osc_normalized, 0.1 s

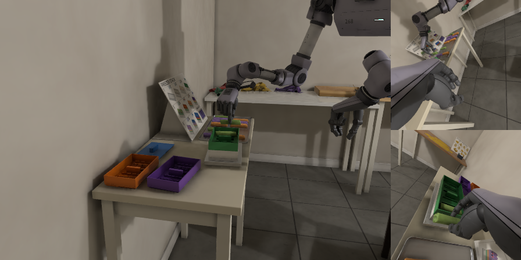R 517 -274 114, 5 7 -100, 86 51 8, 6, tips 15 31 124, 22 59 126, 5 44 65, -12 41 58, -27 39 53. L 397 180 155, 3 -2 -100, 2 100 -2, 21, tips 15 -29 124, 22 -65 126, 5 -65 125, -11 -40 66, -27 -38 59. Base. Camera 1315 752 455, -50 -82 -29, -85 52 0

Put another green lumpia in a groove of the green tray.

[0.118, 0.102, 0.041, 0.011, 0.003, 0.005, 1.00, 0.000, 0.000, 0.000, 0.000, 0.000, 0.000, 0.000, 0.000, 0.000, 0.000, 0.000, 0.000, 0.000, 0.000, 0.000, 0.000, 0.000, 0.000, 0.000, 0.000, 0.000, 0.56, 0.000, 0.000, 0.000, 0.000, 0.000, 0.000, 0.000, 0.000, 0.000, 0.000, 0.000, 0.000, 0.000, 0.000, 0.000, 0.000, 0.000, 0.000]
